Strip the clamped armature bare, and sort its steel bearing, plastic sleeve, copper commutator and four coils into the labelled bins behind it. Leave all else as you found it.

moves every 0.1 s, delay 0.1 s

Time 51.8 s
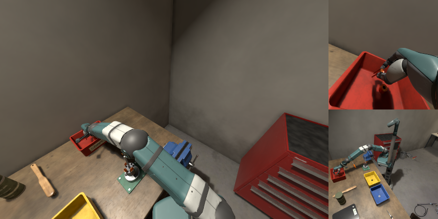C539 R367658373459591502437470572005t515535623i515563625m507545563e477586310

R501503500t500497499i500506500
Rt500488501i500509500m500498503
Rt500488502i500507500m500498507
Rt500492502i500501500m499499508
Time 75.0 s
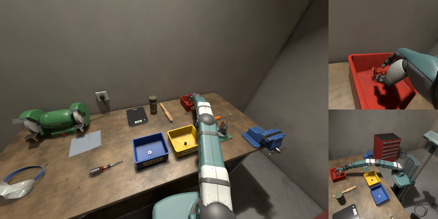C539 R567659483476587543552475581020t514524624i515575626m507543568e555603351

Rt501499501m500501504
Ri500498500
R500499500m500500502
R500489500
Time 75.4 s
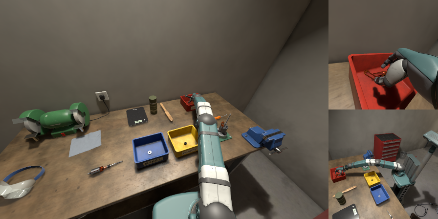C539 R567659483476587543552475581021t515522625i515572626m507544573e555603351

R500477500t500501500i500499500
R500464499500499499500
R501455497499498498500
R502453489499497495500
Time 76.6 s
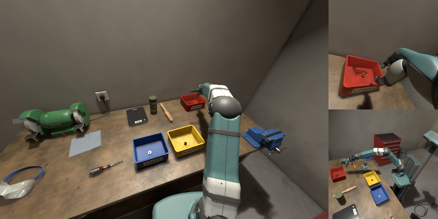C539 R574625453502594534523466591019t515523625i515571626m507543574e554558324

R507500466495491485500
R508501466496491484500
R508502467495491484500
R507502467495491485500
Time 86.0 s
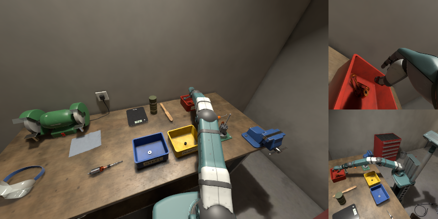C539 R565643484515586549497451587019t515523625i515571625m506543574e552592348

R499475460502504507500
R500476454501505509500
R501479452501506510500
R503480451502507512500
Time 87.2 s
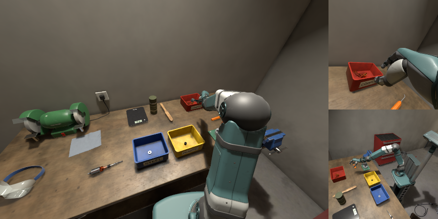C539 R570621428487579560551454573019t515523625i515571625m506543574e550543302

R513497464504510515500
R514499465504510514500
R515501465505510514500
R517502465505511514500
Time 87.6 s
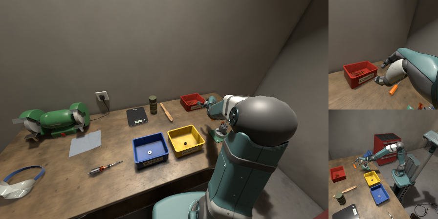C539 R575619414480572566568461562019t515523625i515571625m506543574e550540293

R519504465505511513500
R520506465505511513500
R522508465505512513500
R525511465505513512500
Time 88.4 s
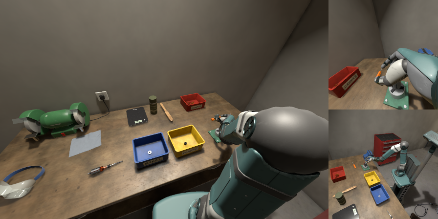C539 R596627384485550585596486525019t515523625i515571625m506543574e552538285

R534531492504510506500
R527530503503507505500
R517523511502503503500
R507514512502501502500
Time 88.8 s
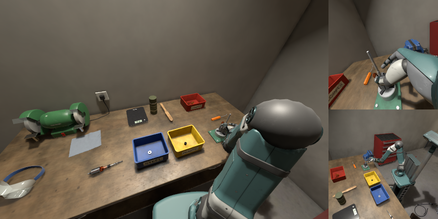C539 R607639382491545589599494513019t515523625i515571625m506543574e560542295

R502507507
hold
hold
hold
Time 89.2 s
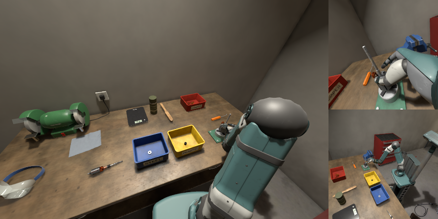C539 R609642385491543590599496512019t515523625i515571625m506543574e564545300

hold
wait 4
R499504509500499500500
R498507516500498500500
R498507516500498500500
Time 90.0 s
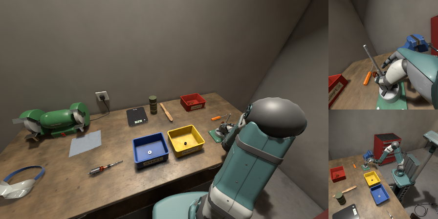C539 R609644388490543590599496513019t515523625i515571625m506543574e565547303

R499505512500498500500
R499504509
R499504507
hold
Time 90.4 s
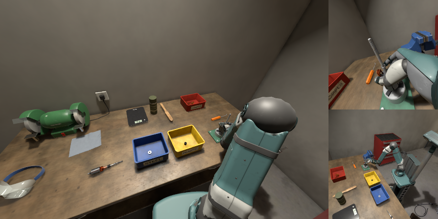C539 R608646393488543589599496515019t515523625i515571625m506543574e566549306

hold
Rt500505500i500495500
hold
Rt500505500i500495500
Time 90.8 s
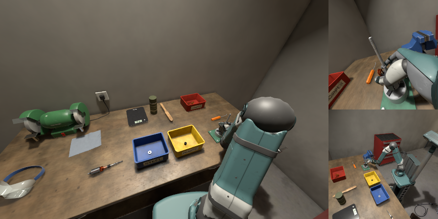C539 R608646393488543590599496515014t515526625i515568625m506543574e566549307

Rt500505500i500495500
Rt500505500i500495500
Rt500505500i501495500
Rt500500499i501494500
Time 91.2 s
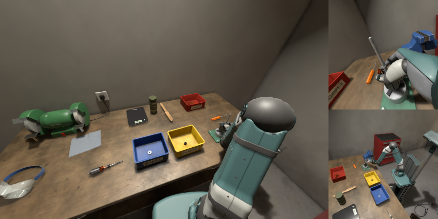C539 R608646393488543590599496515008t515530625i515564626m507543574e566549307

Rt501510497i502490497
Rt503529488i505472487m500500498
Rt506545475i509458473m500500497
Rt507549470i510455469m500500497
Ri511455468m500500497
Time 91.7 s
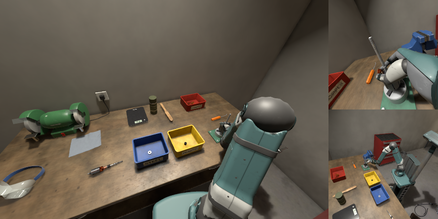C539 R608646393488543590599496515004t515533624i516561625m507543572e566549307

Rm500500497
Rm500500497
Rt508546471m500500497
R501499500
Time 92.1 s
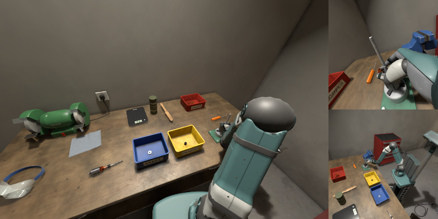C539 R608646393488543590599496516003t515535623i515562625m507544568e566549307

R501494500m500500497
R501486500
R501477500m500500497
R501470499
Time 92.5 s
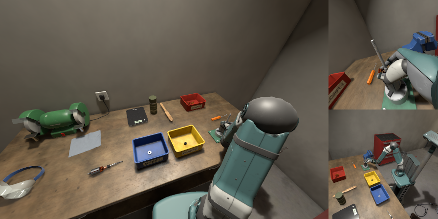C540 R608641393488543589599496516003t514535623i515562625m507544565e564546303

R501463499
R500458500t508544472i511452467m500501499
R500457500
R499459500
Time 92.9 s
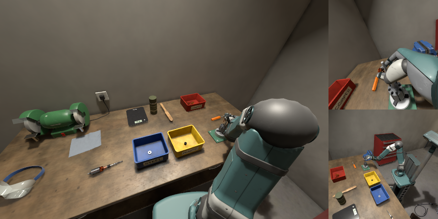C539 R608627393488543590599496515003t515536623i515563625m507544563e558541294

R499468501
R498477504499499499500
R495487513499497499500
R490495523499495499500
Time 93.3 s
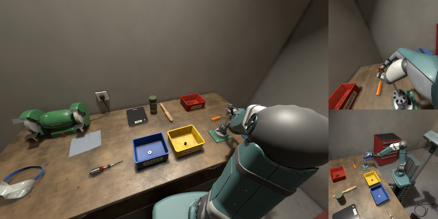C539 R607614394487544589598495517003t515536623i515563625m507545563e552538284

R485502535498493499500
R481506543496492499500
R478509547495491498500
R478510547495491497500
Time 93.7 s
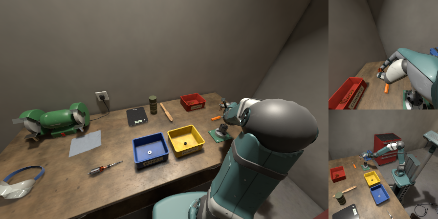C539 R600615409479548585596495527003t515536623i515563625m507545563e554540291

R478510547495491496500
R478510547494490496500
R477511547493490495500
R477511547493490495500
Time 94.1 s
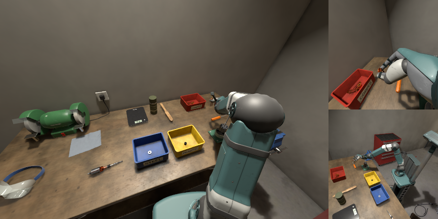C539 R589620432469558576590492543003t515536623i515563625m507545563e556547308

R478511548493490495500
R478511548493491494500
R478511547494491495500
R477510547494491495500
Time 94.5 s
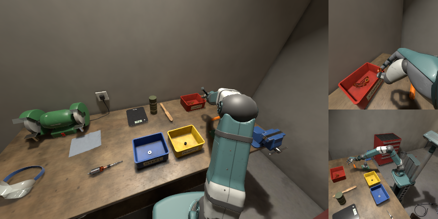C539 R580626452465568564583490556003t515536623i515563625m507545563e556557323

R478509547495492496500t508543473i511451466
R478510548496493496500
R478510546497493497500
R480509543498494498500
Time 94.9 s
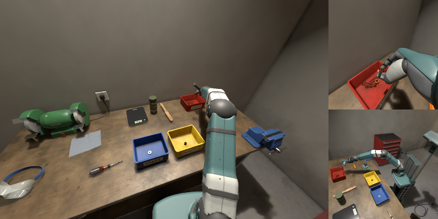C539 R571629469462574556576490564003t515536623i515563625m507545563e555569334

R484509535499496498500
R489509525500497499500
R494506513
hold
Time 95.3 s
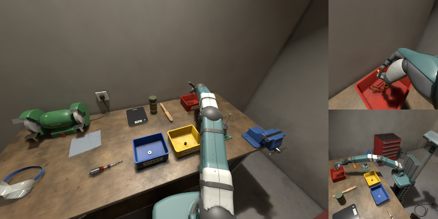C540 R565633482461576552572490569003t515536623i515563625m507545563e554587346

hold
hold
R500511500
R500523500
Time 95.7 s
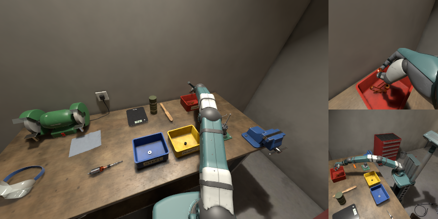C539 R564634483461576552572490569003t515536623i515563625m507545563e554589347

R500535500
R501541500
R501540500
R500535500t505534483i508460478
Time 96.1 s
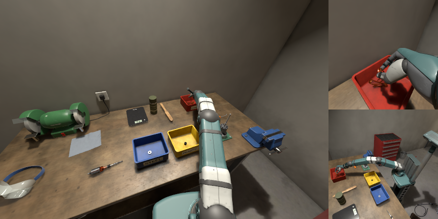C539 R565649483461576552572490569003t515536623i515563625m507545563e554593348

R500526500t502512496i502485495
R500518500t500499500i500501500
R500509499t500498499i500504500
Rt500497499i500506500
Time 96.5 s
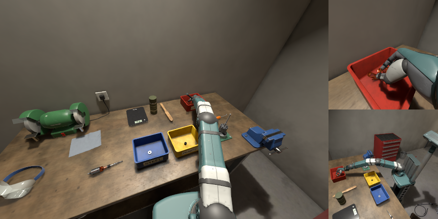C540 R564660483461576552572490569007t515533623i515565625m507545563e554599350

Rt500488500i500510500m500499505
R501500500m500498507
Rt500492501i500502500m499499508
R500500500i500498500m499500506
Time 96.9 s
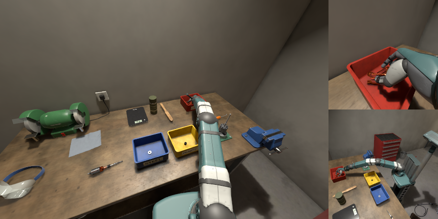C539 R565660483461576552572490569021t515522624i515574625m507543570e554599350

Rt500500501i500497500m500501504
Rm500500502
R500499500m500500502
R500490500m500500501
R500480500t500495500i500505500
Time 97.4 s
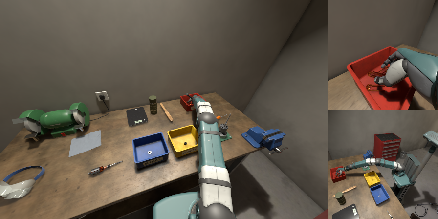C539 R564660483461576552572490569020t515522624i515572625m506543573e554599350

R500468499t500483500i500517500
R500460498t500472500i500527500
R500456492t500471498i500527498
R499457483i500518498
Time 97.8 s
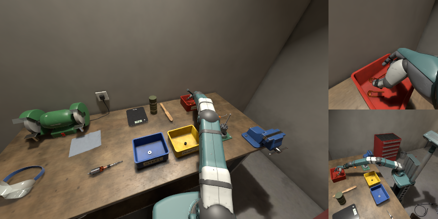C539 R564644482461576552572490569052t515502625i515594626m506543574e554589347

R498461473
R496467465
R495471462
R495475462499500500500
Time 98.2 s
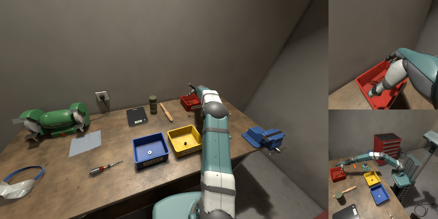C539 R564629470461576553572489568071t515488623i515606623m506543574e552568334

R496479470
R496484480
R497491490
hold
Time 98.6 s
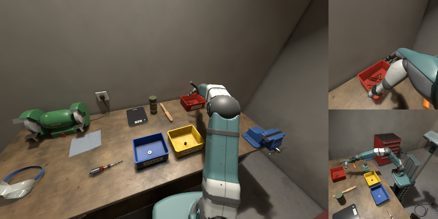C539 R562620458461576553572490568071t515488623i515606623m506543574e551559326

hold
hold
R500500500
hold
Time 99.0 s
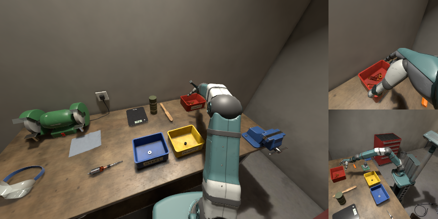C539 R562620458461576552572490569071t515488623i515606623m506543574e551559326

hold
hold
hold
hold
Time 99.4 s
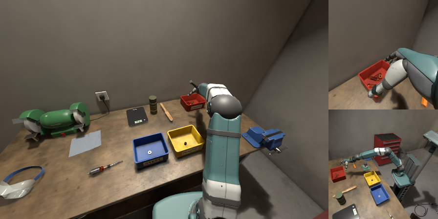C539 R562620458461576552572490569071t515488623i515606623m506543574e551559326

hold
hold
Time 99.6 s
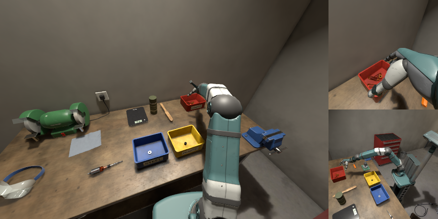C539 R562620458461576552572490569071t515488623i515606623m506543574e551559326

hold
hold
hold
hold
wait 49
done
